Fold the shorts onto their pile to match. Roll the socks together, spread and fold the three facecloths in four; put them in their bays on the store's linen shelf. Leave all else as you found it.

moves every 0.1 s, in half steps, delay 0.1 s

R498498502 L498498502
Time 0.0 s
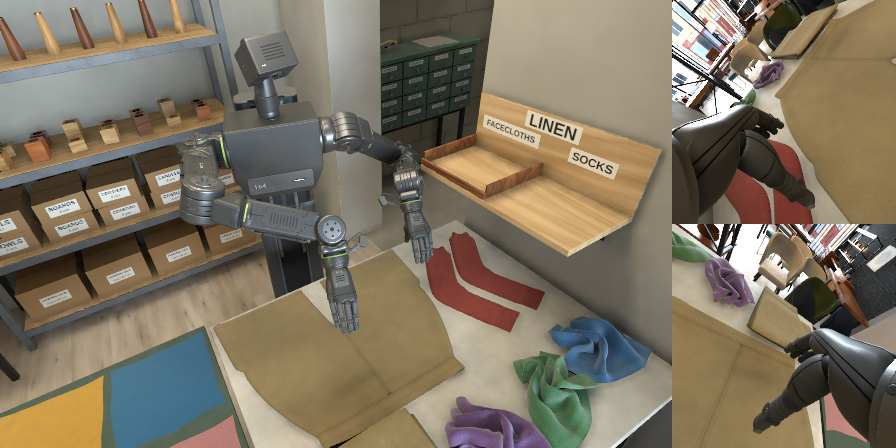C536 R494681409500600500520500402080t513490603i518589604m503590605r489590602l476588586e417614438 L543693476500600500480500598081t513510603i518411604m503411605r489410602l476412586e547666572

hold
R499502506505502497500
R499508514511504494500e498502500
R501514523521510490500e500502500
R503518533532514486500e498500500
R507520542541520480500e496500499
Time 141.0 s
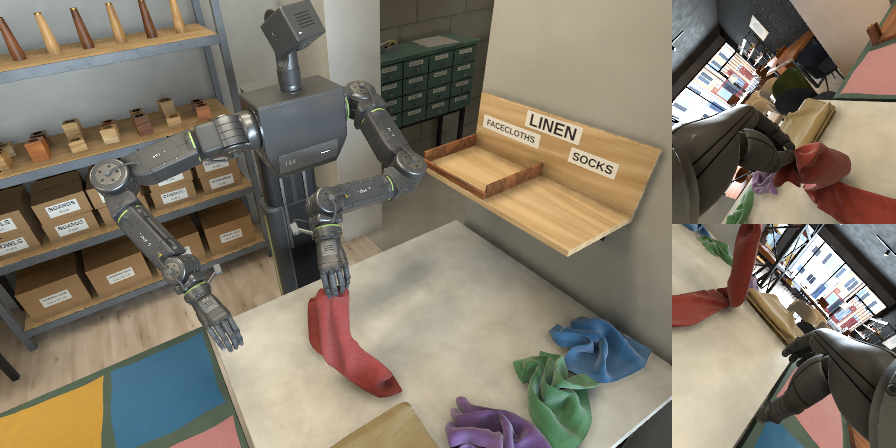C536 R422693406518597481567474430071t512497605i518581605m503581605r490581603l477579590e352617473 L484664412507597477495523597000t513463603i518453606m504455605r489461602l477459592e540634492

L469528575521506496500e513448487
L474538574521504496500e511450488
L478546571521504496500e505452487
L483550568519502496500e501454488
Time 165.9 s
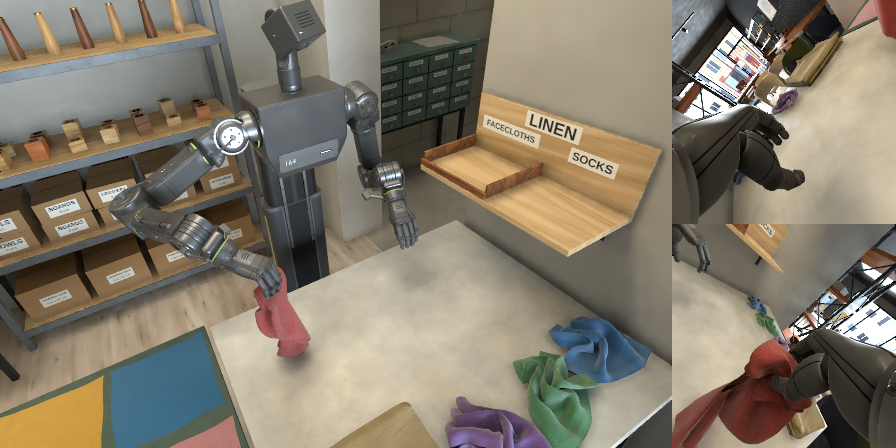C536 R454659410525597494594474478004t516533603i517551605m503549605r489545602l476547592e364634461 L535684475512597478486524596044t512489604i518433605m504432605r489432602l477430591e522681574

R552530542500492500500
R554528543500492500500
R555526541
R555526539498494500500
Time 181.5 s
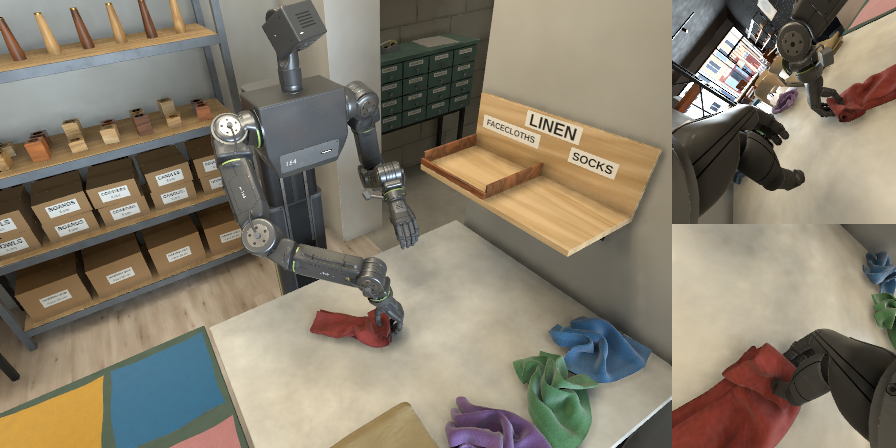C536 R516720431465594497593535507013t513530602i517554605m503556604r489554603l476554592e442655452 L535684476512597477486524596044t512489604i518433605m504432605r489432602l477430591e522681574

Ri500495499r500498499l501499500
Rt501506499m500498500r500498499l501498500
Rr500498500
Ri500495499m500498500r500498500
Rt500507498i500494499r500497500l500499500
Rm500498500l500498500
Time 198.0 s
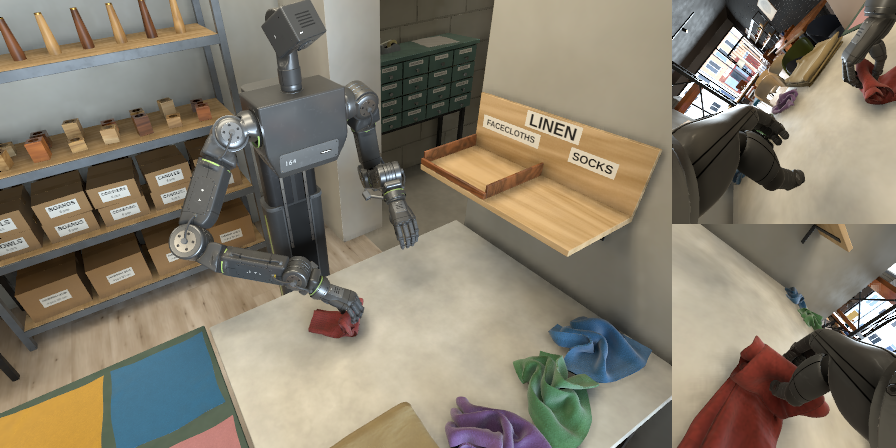C536 R495714436526596494594474480013t513528603i517554605m504553605r489550603l477551592e390659459 L535684476512597477486524596044t512489604i518433605m504432605r489432602l477430591e522681574

R482502508491506465500
R481504510491506465500
R481508510491506465500i500495499r500498499l500499500
R481510510491504465500
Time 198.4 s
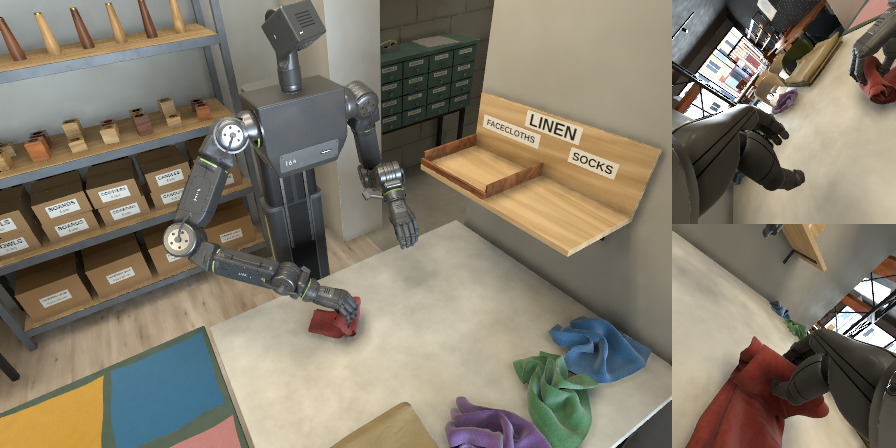C536 R493714437543589489587455479012t513528604i517554605m504553605r489550603l477551592e385661465 L535684476512597477486524596044t512489604i518433605m504432605r489432602l477430591e522681574

R483510511491504465500
R483510511491504467500t500506498m500498499
R486510509492504472500
R488508508495504478500
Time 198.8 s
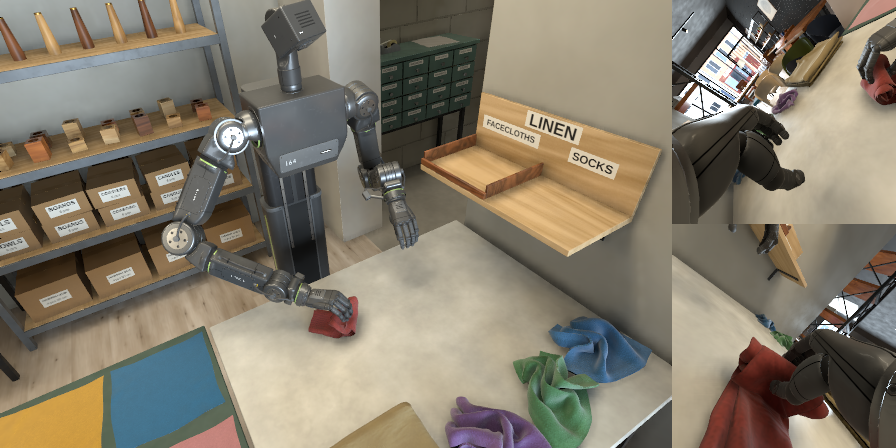C536 R490715438559579484577439480012t513528604i517554605m504553605r489550602l477550592e383663470 L535684476512597477486524596044t512489604i518433605m504432605r489432602l477430591e522681574

R493506505497502487500
hold
hold
hold
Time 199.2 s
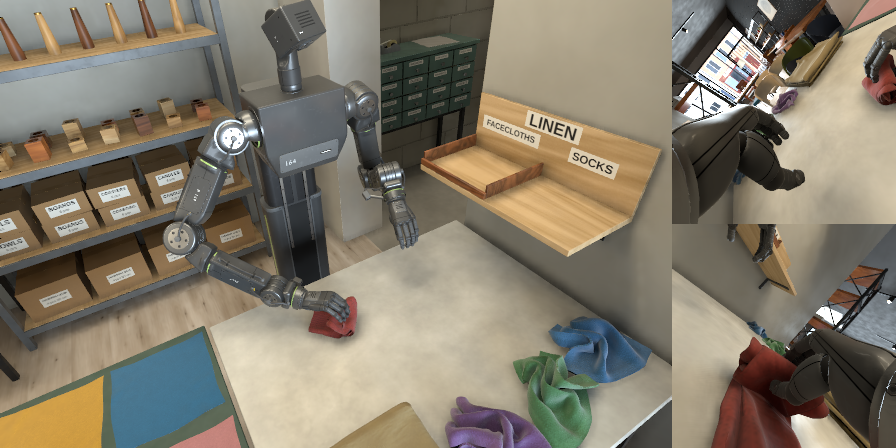C536 R489716439565574482572433480012t513529603i517554605m504553605r489550602l477550592e383664471 L535684476512597477486524596044t512489604i518433605m504432605r489432602l477430591e522681574

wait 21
R497498503501500504500
R493498505502500509500
R489500506503500513500t500504499i500496499m500499500r501500500l500501500
R486500507503500513500t500498500i501500500m500502500r500504500l500506500
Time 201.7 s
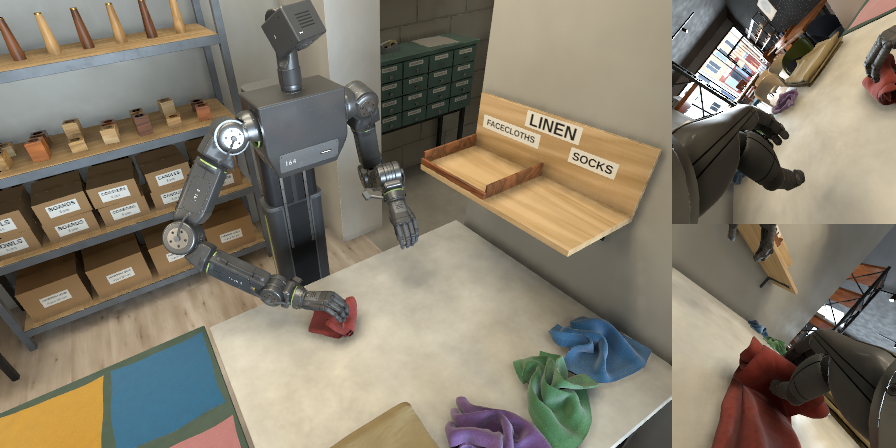C536 R489716439563576483573435479012t513529604i517554605m504553605r489550602l477550592e382663471 L535684476512597477486524596044t512489604i518433605m504432605r489432602l477430591e522681574

R484500507503500513500t500493501i500504500m500505500r500508500l501507500
R484500507503500515500i500503500m500503500r500506499l500507500
R487500505505500515500t500491500i500507500m500506500r500508500l500508500
R487500505504500517500t500496500i500503500m500502500r500503500l500504500
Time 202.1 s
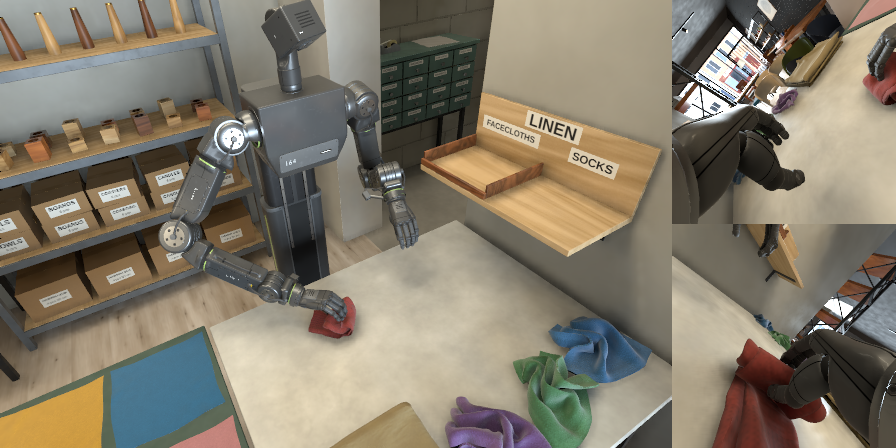C536 R486717440555582484579442478024t513521604i518558605m504558605r490558602l477559592e380662472 L535684476512597477486524596044t512489604i518433605m504432605r489432602l477430591e522681574

R487500505504500517500t500495500i500504500m500505500r500505500l500505500
R487500505504500517500t500498500m500502500
R487500505504500517500t500497500i500504500m500504500r500504500l500505500
R487500505504500517500i500502500l500503500
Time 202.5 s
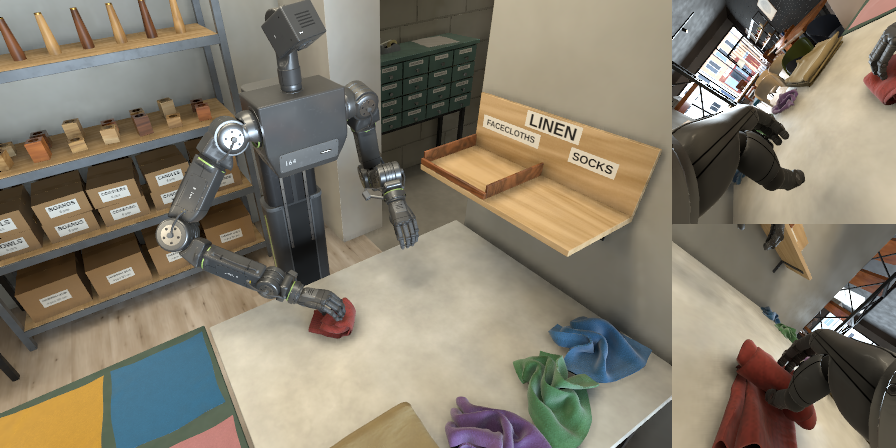C536 R484717441548586486583450477032t513517604i518562605m504562605r489562602l477564592e379661472 L535684476512597477486524596044t512489604i518433605m504432605r489432602l477430591e522681574

R489500506504500517500t500496500i500503500m500504500r500503500l500504500
R489502506506500520500t500497500l500502500
R489502506506500520500t500496500i500504500m500503500r500504500l500503500
R489502504504500517500
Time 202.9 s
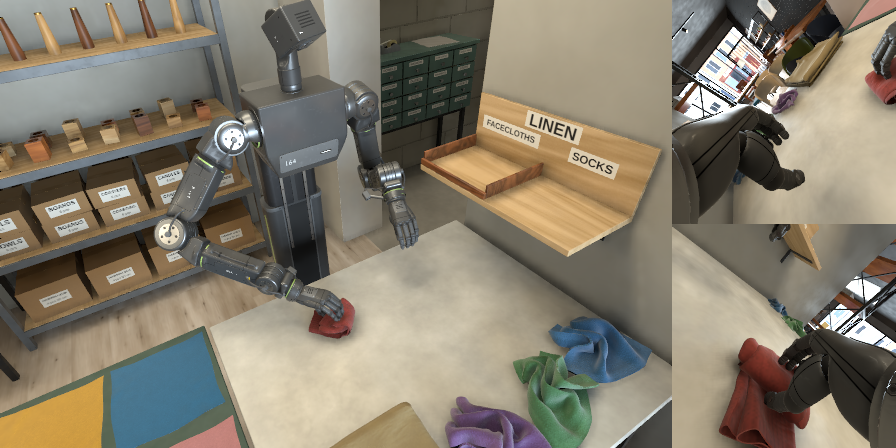C536 R482717441539591489588459475040t512513604i518565605m504566605r489566602l477568592e378660472 L535684476512597477486524596044t512489604i518433605m504432605r489432602l477430591e522681574

R491500504503500513500i500502500r500502500
hold
hold
hold
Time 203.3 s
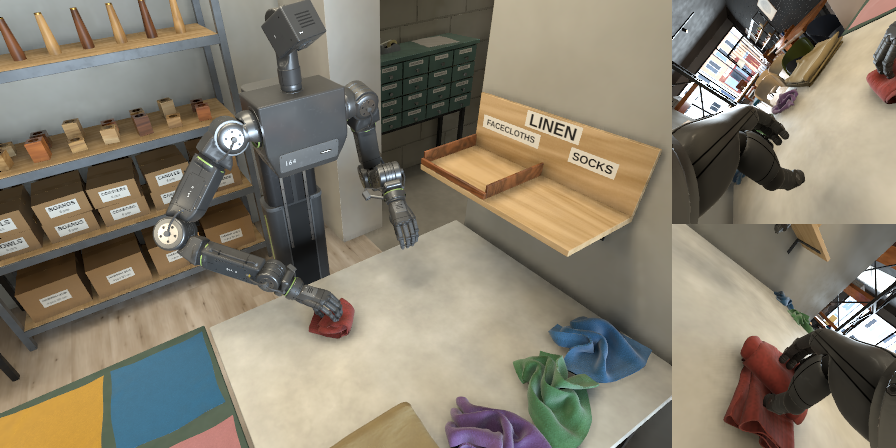C536 R480718442533594491590466475044t512511604i518568605m504567605r489568602l477569592e377660471 L535684476512597477486524596044t512489604i518433605m504432605r489432602l477430591e522681574

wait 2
R498500502501500504500t500499500i500501500m500502500r500501500l500502500
R493500503502500511500t500497500i500502500m500503500r500503500l500503500
R489500504505500515500i500502500
R487500505504500517500i500502500m500502500
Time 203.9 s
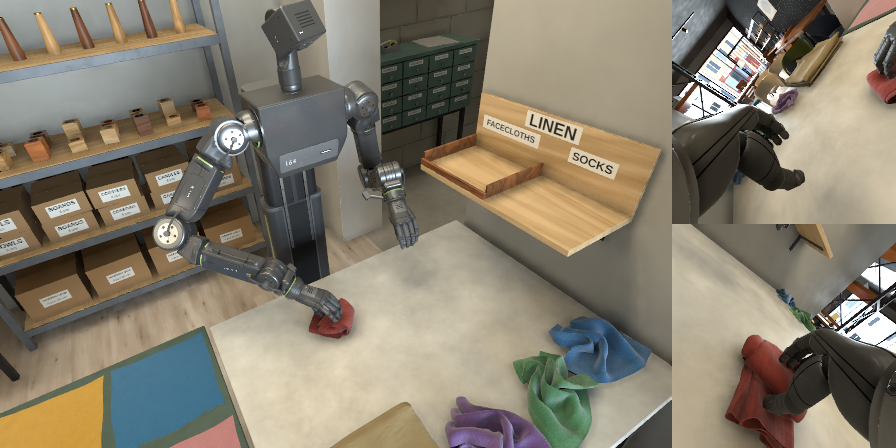C536 R479718442530595492592469474047t512509604i518569605m504570605r489570602l476572592e377660471 L535684476512597477486524596044t512489604i518433605m504432605r489432602l477430591e522681574

R487498505504500519500t500498500i500502500m500502500r500502500l500501500
R484498507504500519500t500498500i500502500m500502500r500502500l500502500
R485498505504500519500t500498500i500502500m500502500r500502500
R484500507506500518500t500497500i500502500m500502500r500502500l501502499
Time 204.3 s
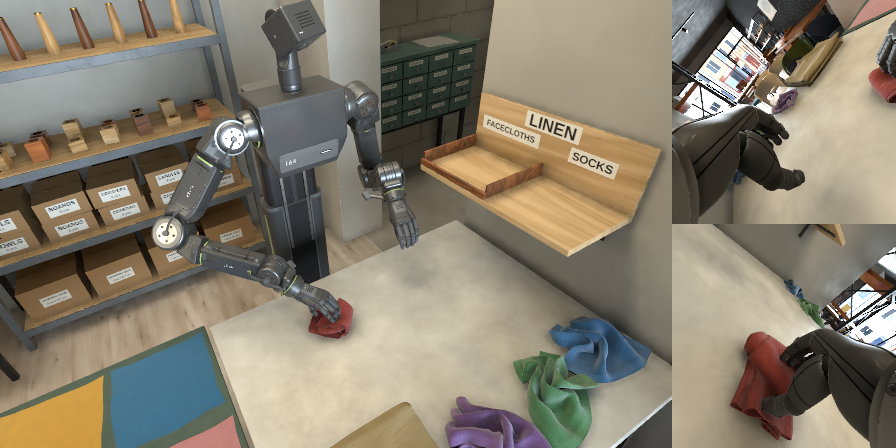C536 R476718443519598494594480474053t512507604i518572605m504572605r489572602l476575592e377659469 L535684476512597477486524596044t512489604i518433605m504432605r489432602l477430591e522681574

R484500507506500518500i500502500r500502500
R484500507505500515500t500497500i500502500m500502500r500502500l500502499
R484498507503500513500
R482498506502500511500i500502500m500502500r500502500l499504499
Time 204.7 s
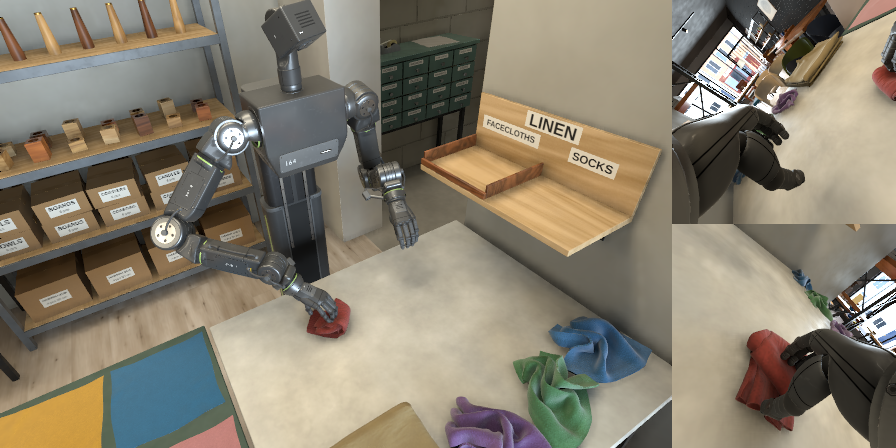C536 R474718443511599497596489473058t512504604i518575605m504575605r489574602l478573592e377658468 L535684476512597477486524596044t512489604i518433605m504432605r489432602l477430591e522681574

R480498508502500509500
R480498508502500509500t500498500i500502500m500502500r500502500l499504499
R480498508502500509500
R480498508502500509500t500498500i499502500m500502501r500502500l500502499
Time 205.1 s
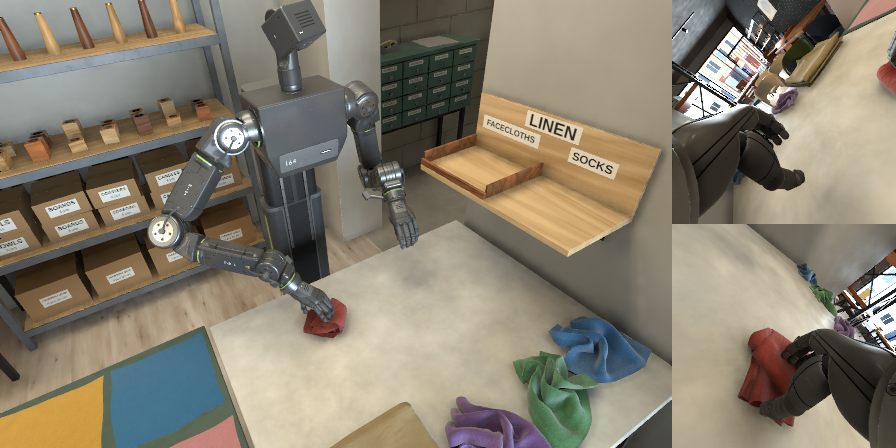C536 R470718444505600498596494473062t512502604i518578605m503578605r489577602l476578591e376656468 L535684476512597477486524596044t512489604i518433605m504432605r489432602l477430591e522681574

R478498507502500509500
R478498507502500509500
Ri500499500
Rm500498500
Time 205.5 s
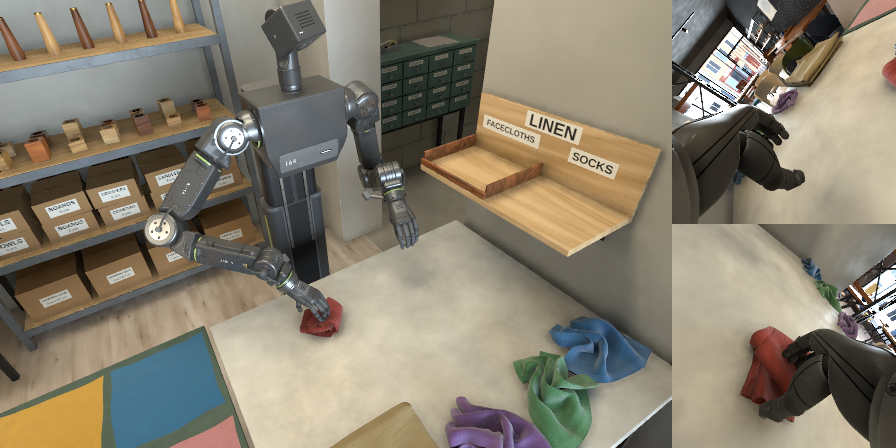C536 R467718445501600499596499473065t512501604i517579605m503580606r489578602l477576591e374654468 L535684476512597477486524596044t512489604i518433605m504432605r489432602l477430591e522681574

hold
Ri501499500m500498499
hold
Ri501499500
hold
Ri500499500
R500492502
R500478502
R500462500t500499500i500500501r500501500l500504499
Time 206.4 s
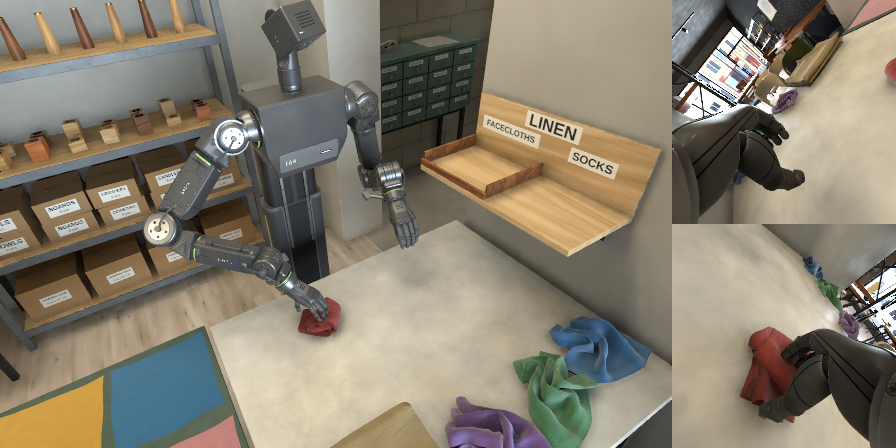C536 R467718445500600499596500473064t512501604i518578605m503578605r489578602l477576591e374654468 L535684476512597477486524596044t512489604i518433605m504432605r489432602l477430591e522681574

R501452496502498500500m500501500
R506452493503498505500t500498500i500501500r500501500
R512460492504498511500
R523470489506498518500i500502499m500502500r500501500l500501500
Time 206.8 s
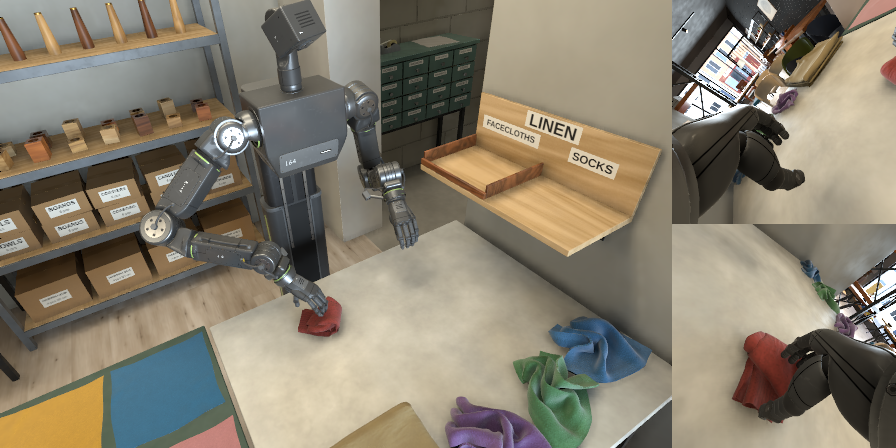C536 R467710444499600500596501474066t512500604i518578606m503578605r489579602l477580590e374651465 L535684476512597477486524596044t512489604i518433605m504432605r489432602l477430591e522681574

R537478488505496522500
R554484485507496524500t501499500r500502500l500501500
R571486485507496526500
R573490485505496524500i500501500
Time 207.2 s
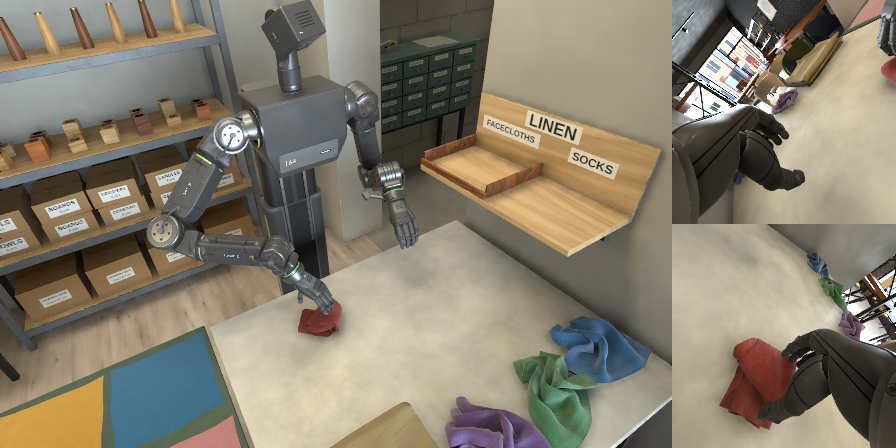C536 R471707442489599503596511475068t512499604i518580605m503580605r489580602l477580590e381654461 L535684475512597478486524596044t512489604i518433605m504432605r489432602l477430591e522681574

R567492486504498519500e592516465
R547496492503498513500e566504471
R528496496e537498481
hold
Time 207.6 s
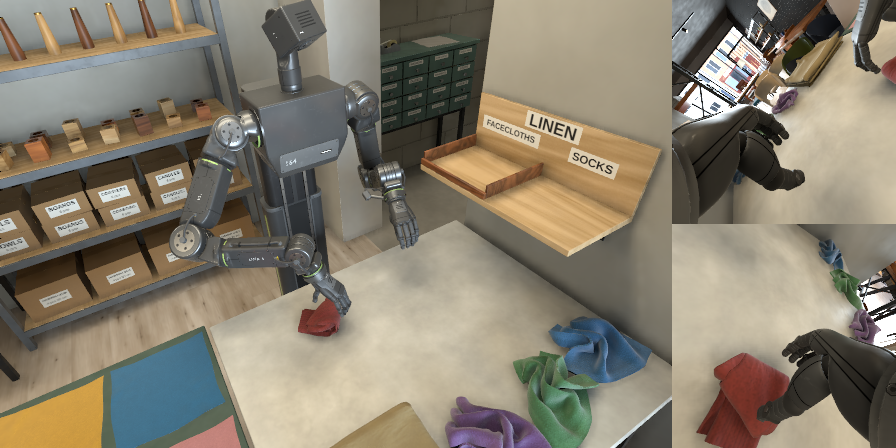C536 R482706440477597506594524477069t513498604i518581605m503580605r489581602l477581589e397657454 L535684476512597478486524596044t512489604i518433605m504432605r489432602l477430591e522681574

hold
hold
R499506506501502506500
R498516508502506511500e514496491
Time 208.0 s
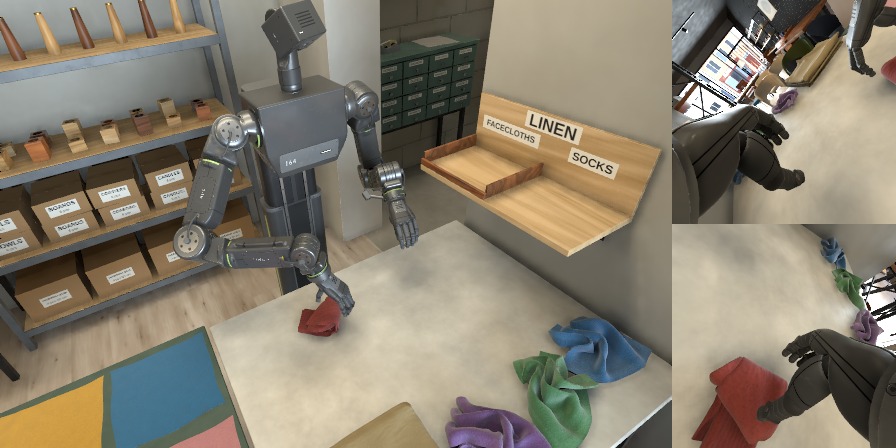C536 R483706440476597506594524478069t513498604i518581605m503580605r489581602l477581589e398657454 L535684476512597477486524596044t512489604i518433605m504432605r489432602l477430591e522681574

R497528512504510519500e526494483
R498538510505512524500e531490478
R498548508504510521500e533490481
R497552505503506515500e526490483
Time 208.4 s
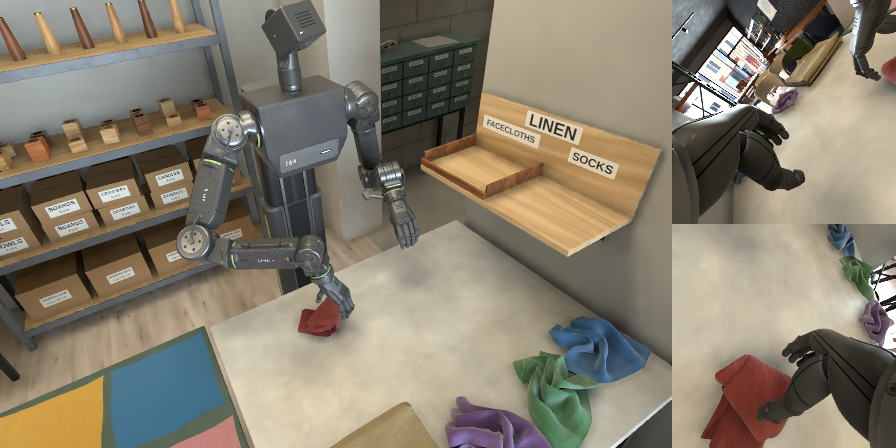C536 R482711441467594510590534474069t513498604i518581605m503580605r489581602l477581589e402656451 L535684476512597477486524596044t512489604i518433605m504432605r489432602l477430591e522682574

R497550503502502509500e519490488
R497540503501502506500e514494491
R498524502e510496494
hold
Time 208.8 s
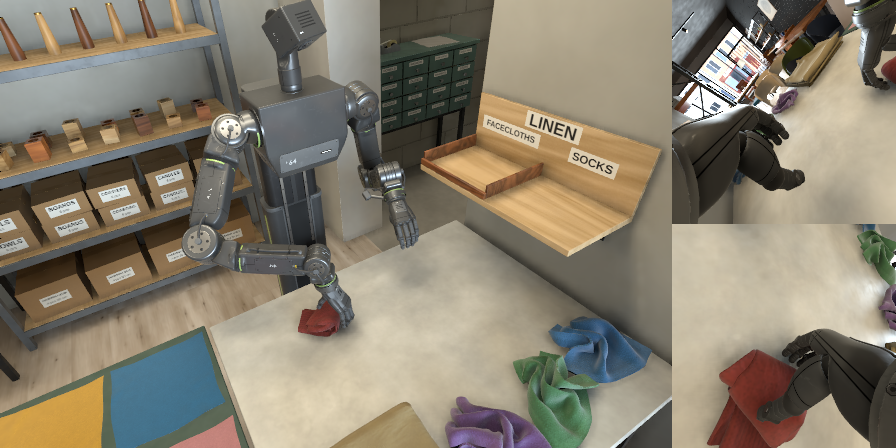C536 R482718442462592512587540472069t513498604i518581605m503580605r489581602l477581589e405655450 L535684476512597477486524596044t512489604i518433605m504432605r489432602l477430591e522681574

R500504500500500500500
hold
hold
R500498502
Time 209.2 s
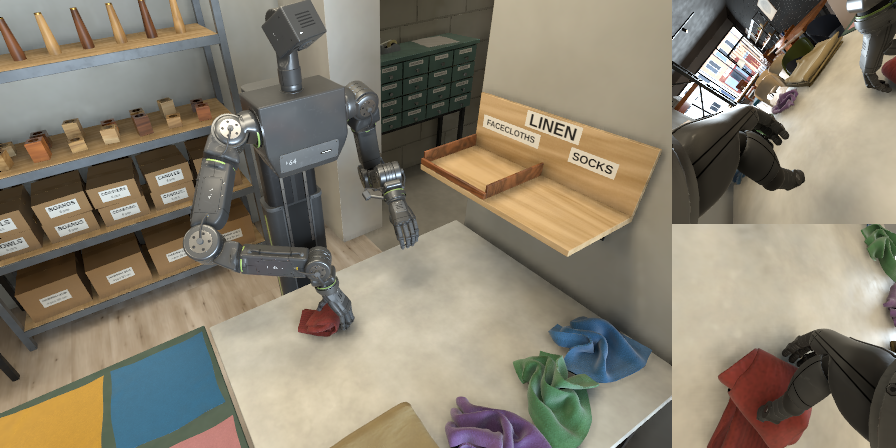C536 R482719442461591512587540472069t513498604i518581605m503580605r489581602l477581589e405655449 L535684476512597477486524596044t512489604i518433605m504432605r489432602l477430591e522681574

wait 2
R498498502502500502500t500501500i500498500m500499500r500498500l500499501
R495500503t500503500i500496500m500497500l500499500
R495500503501500504500t500505501i500496501m500498501r500493500l500495502
R495500503501500504500t500502500i500497500m500498500r500498500l500498501
R493500503501500504500t500503500i500497500m500499500r500494500l500497501
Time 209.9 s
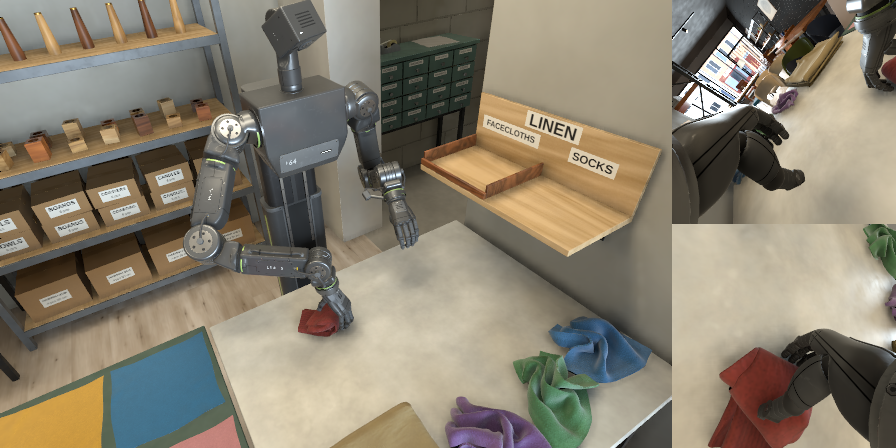C536 R481720442460591512586542472063t513502605i518577605m503578605r489576602l477577591e406655449 L535684476512597477486524596044t512489604i518433605m504432605r489432602l477430591e522681574

R493500505503500505500t500506500i500496500m500498500l500497500
R491500504t500508500i500496500m500497500r500495500l500496500
R491500504503500505500t500507500i500495500m500497500r500496500l499497500e502490492
R491500504501500504500t500506500i500495500m500496500r500496500l499497500e503484488
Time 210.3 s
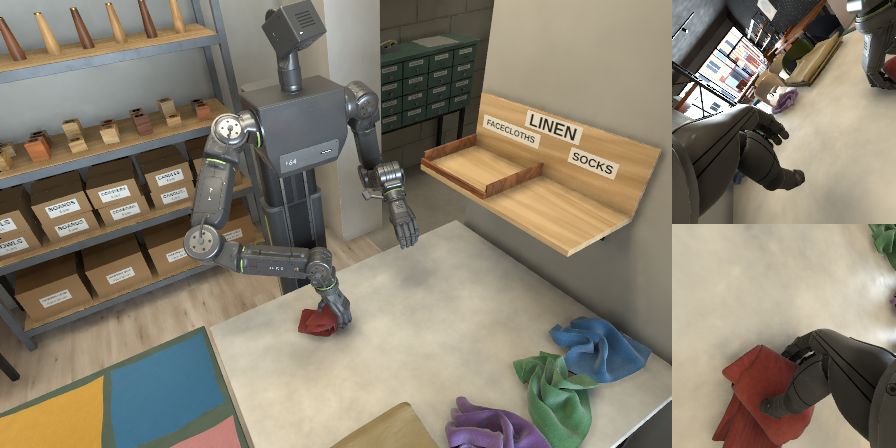C536 R480720442458590513586544473055t513507605i518573605m504576605r489572602l477573592e406655449 L535684476512597477486524596044t512489604i518433605m504432605r489432602l477430591e522681574

R491500504501500504500t500506500i500495500m500495500r500495500l500496500e503482486
R489500506t500505500i500495500m500495500r500495500l500495500
R487500505502500502500t500505499i500495500m500495500r500495500l500496500
R484500507t500505499i500495500m500495500r500495500l500495500
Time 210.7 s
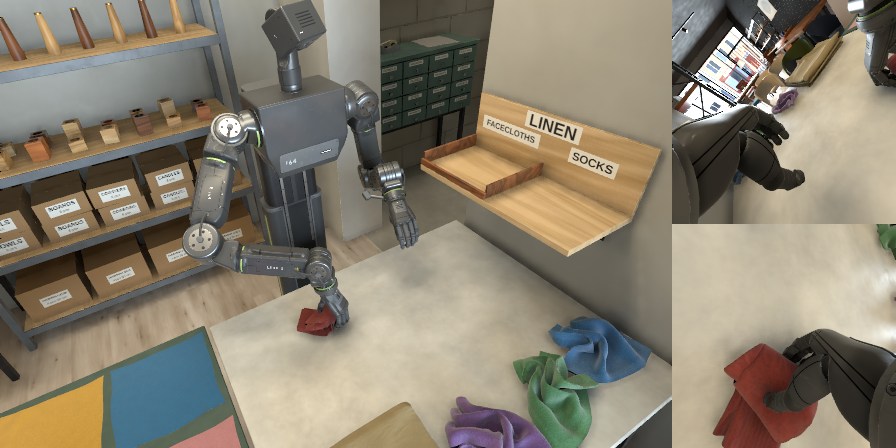C536 R479720443456589514584546473041t513514605i518566605m504570605r489566602l477567592e405652447 L535684476512597477486524596044t512489604i518433605m504432605r489432602l477430591e522681574

R484500507t500506499i500495500m500495500r500495500l500495500
R486500507i500496499r500495500l500496500
R489500506498500498500t500505499i500496499m500496499r500495500l500496500
R489498504t500504500i500496500l500497500
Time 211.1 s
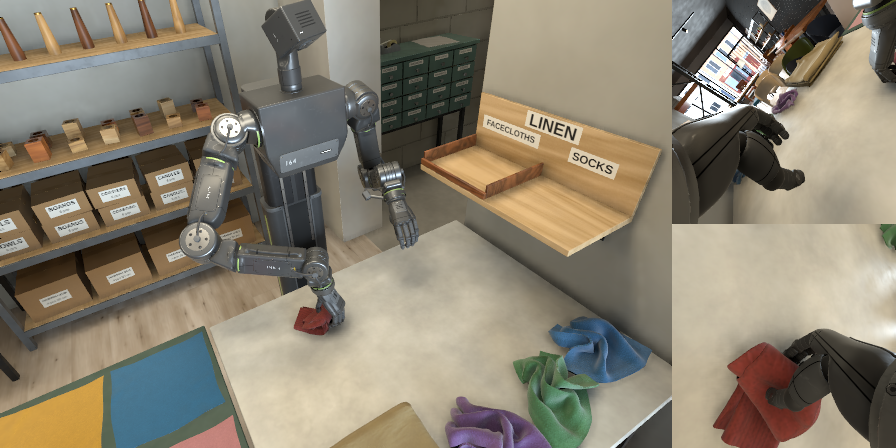C536 R477720444455588515584547474032t513519604i518562605m504565605r489561602l477562592e404652448 L535684476512597477486524596044t512489604i518433605m504432605r489432602l477430591e522681574

R491498504499500496500t500504500m500497500r500497500l500497500
R491496504499500496500i500497500m500498500
R493496505499500496500t500504499i500497499m500497500r500497500l500497500
R493494503497500495500t500504499i500496499m500497500r500497500l500497500
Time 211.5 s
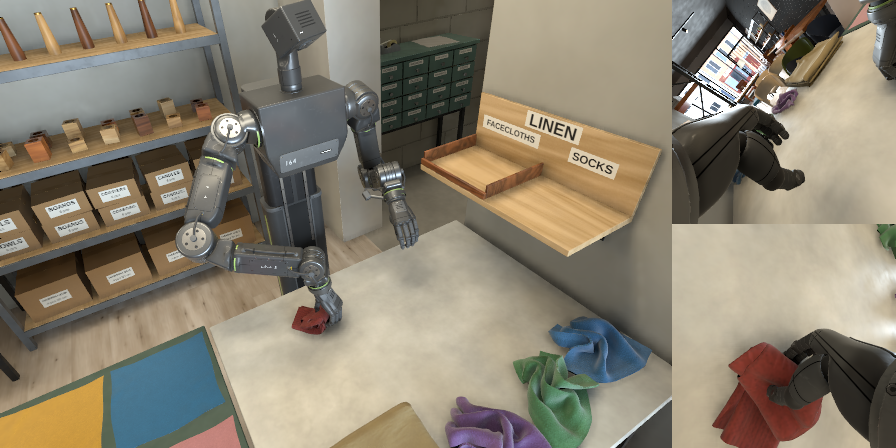C536 R475720444457589514585545473025t513522604i518558605m504561605r489557602l477559592e401652448 L535684476512597477486524596044t512489604i518433605m504432605r489432602l477430591e522681574

R495494503497500495500t500504499r500497500
hold
Rt500504500m500499500r500498500l500499500
Ri500498500m500499500
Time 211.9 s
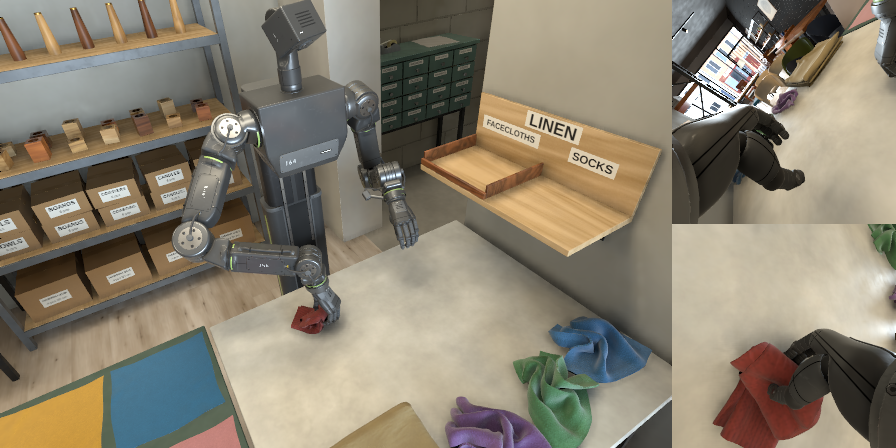C536 R474719444459591513586542473021t513523603i518556604m504559605r489555603l477556592e399651448 L535684476512597477486524596044t512489604i518433605m504432605r489432602l477430591e522681574

Ri500497500r500498499l500499500
Rt500504499m500498500r500497499l500498500
Rt500505499i500496500
Rm500498500l500498500
Rm500498500r501498500
Rt500506499i499496499m500498500r501497500l500498500
Rm500498500
Ri500496499
Ri500495499m500498500l501499500
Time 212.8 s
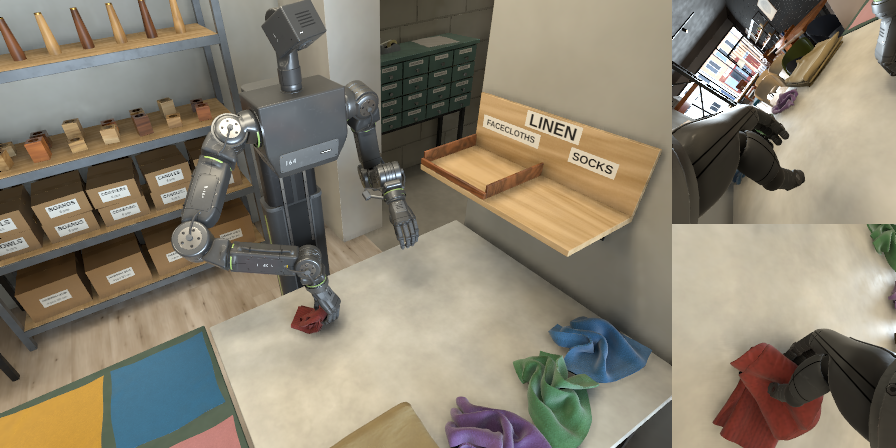C536 R474719444460591513586542473016t514525604i518553605m504554605r490551603l477551592e399651448 L535684476512597477486524596044t512489604i518433605m504432605r489432602l477430591e522681574

Rt500506498r500497500
Rt500507498l500499500
Rl500499500
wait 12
R498496502499498494500
R496490501497498487500
R493484503493498478500
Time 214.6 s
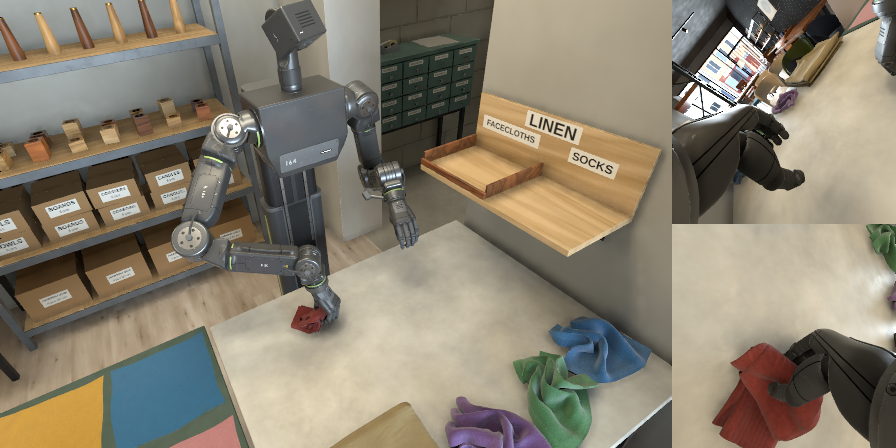C536 R474719444462592512588540473016t514525604i518554605m504554605r490550603l477550592e398651449 L535684476512597477486524596044t512489604i518433605m504432605r489432602l477430591e522681574

R491482504492498472500
R489480504491498467500
R489482504491496467500
R489484504489496467500
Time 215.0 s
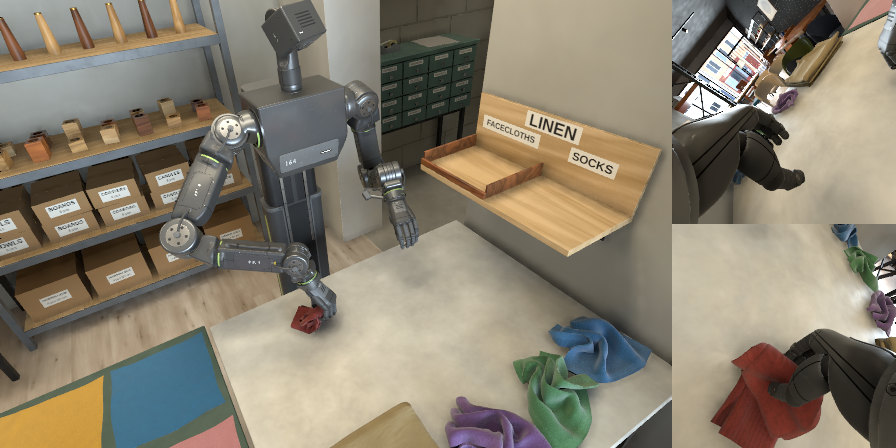C536 R473716444475596508593526473016t514525604i518554605m504554605r490550603l477550592e392650450 L535684476512597477486524596044t512489604i518433605m504432605r489432602l477430591e522681574

R489486504489496467500
R487488503491498465500
R487490503491498465500
R485492505491498465500
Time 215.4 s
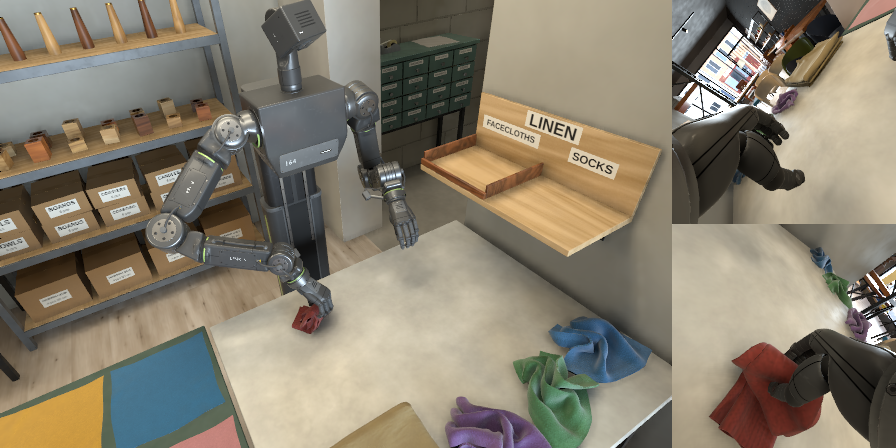C536 R472714444495600502596505473016t514525604i518554605m504554605r490550603l477550592e381647455 L535684476512597477486524596044t512489604i518433605m504432605r489432602l477430591e522681574

R485494505491496465500
R483496504491496467500
R483496504491496467500
R483498504491498465500
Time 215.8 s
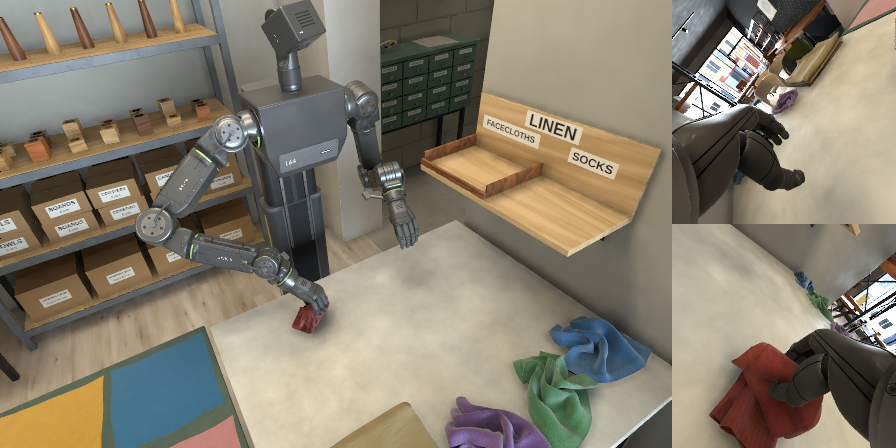C536 R470713444514599497596486476016t514525604i518554605m504554605r490550603l477550592e373645459 L535684476512597477486524596044t512489604i518433605m504432605r489432602l477430591e522681574

R483498504491498465500
R483500504491498465500
R483500504491496467500
R483502504491496465500
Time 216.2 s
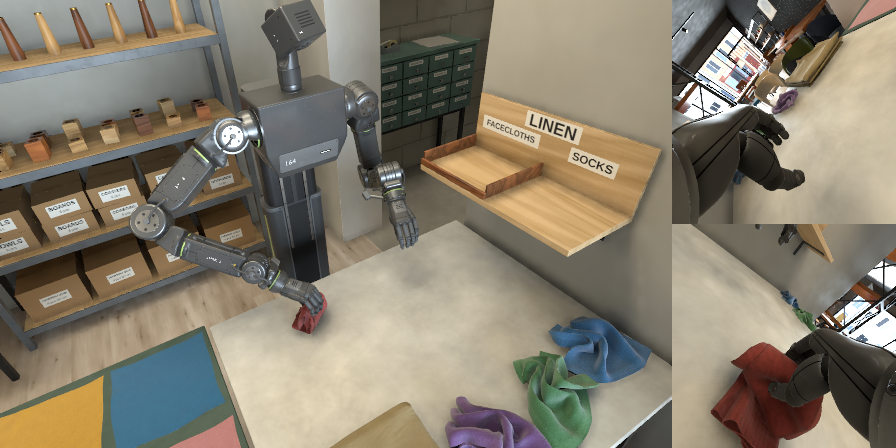C536 R468713445530595493592469478015t514526604i518554605m504554605r490550603l477550592e369645464 L535684476512597477486524596044t512489604i518433605m504432605r489432602l477430591e522681574

R483504504491496465500
R483506504491498465500
R483508504491498465500
R483510502493498468500
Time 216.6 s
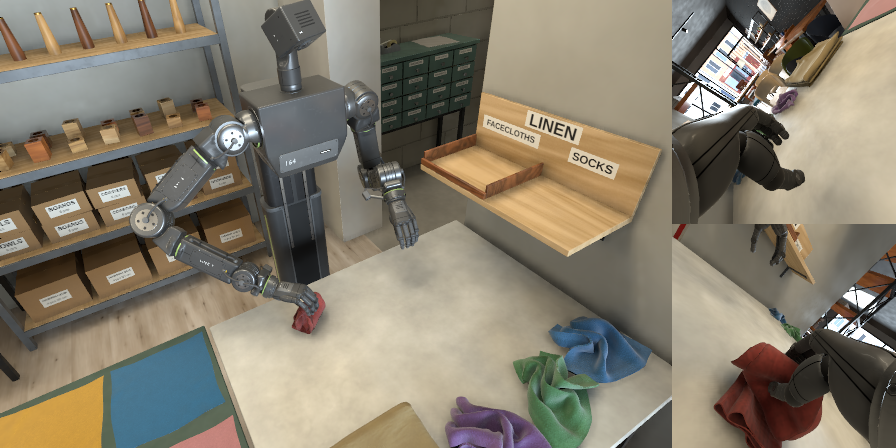C536 R466714445548587490585451481015t514526604i518554605m504554605r490550603l477550592e366647470 L535684475512597478486524596044t512489604i518433605m504432605r489432602l477430591e522681574

R483512502493498468500
R485510503494498472500
R489508504495498478500
R493504503
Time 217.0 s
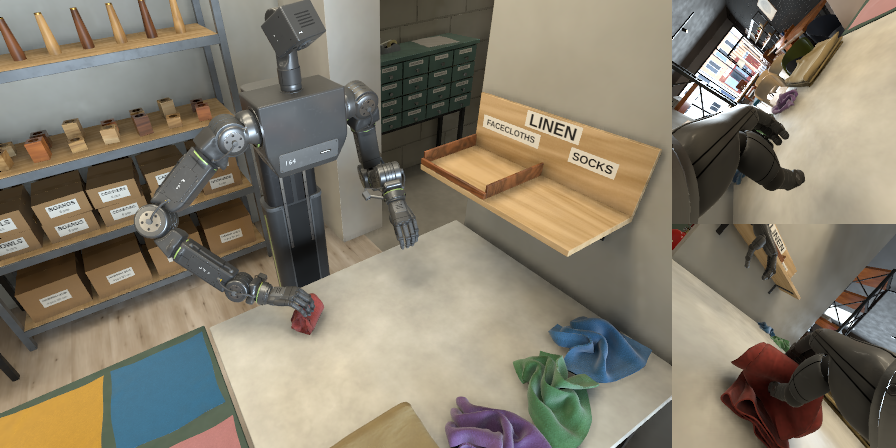C536 R464715445563576487575435485015t514526604i518554605m504554605r490550603l477550592e366652476 L535684476512597478486524596044t512489604i518433605m504432605r489432602l477430591e522681574

R498502502497500493500
R500500502
hold
hold
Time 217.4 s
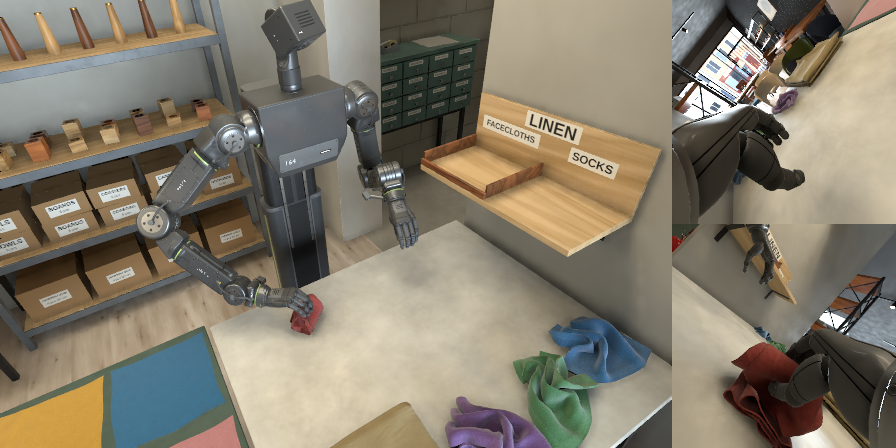C536 R464716445566574487573433485015t514526604i518554605m504554605r490550603l477550592e366653477 L535684476512597478486524596044t512489604i518433605m504432605r489432602l477430591e522681574

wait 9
R495498503501500504500
R489500504502500511500
R484500507503500515500t499504499i500497499r500500499l500502500
R482500506504500517500t499499500i500501500m500502500r500505499l500506500
R482500506504500517500t499492501i500507500m500507500r500508499l500511500
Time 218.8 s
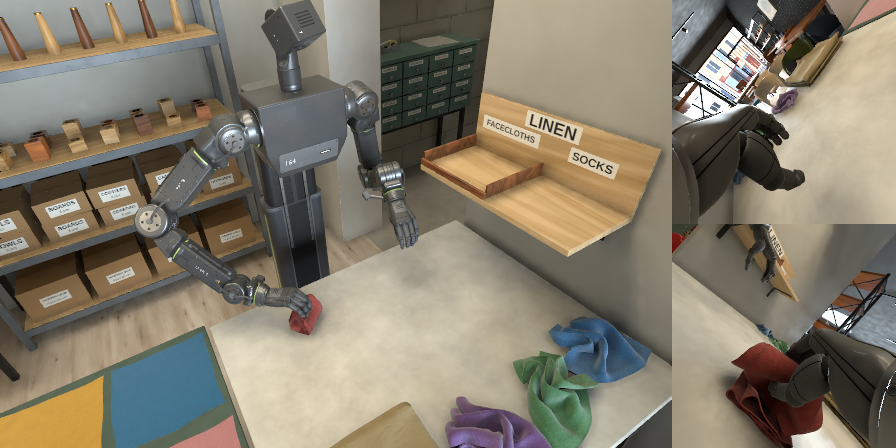C536 R462716445561578487576437485016t514526604i518554605m504554605r489551603l477551592e364650476 L535684476512597477486524596044t512489604i518433605m504432605r489432602l477430591e522681574

R482500506504500519500t499496501i500503500m500503500l500507500
R485500505504500519500t499491501i500507500m500507500r500509500l500509500
R487498505504500519500t499496500i500502500m500501500r500503500l500503500
R487498505504500519500t500493500i500506500m500506500r500507500l500506500
